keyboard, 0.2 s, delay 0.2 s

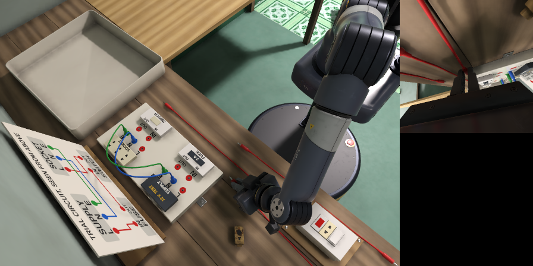R 62 821 313, -44 72 54, -78 -2 -62, 9. Camera 853, -5 86 51, 100 6 0

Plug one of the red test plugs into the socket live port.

> a17 r20 w14 k7 e4 x9
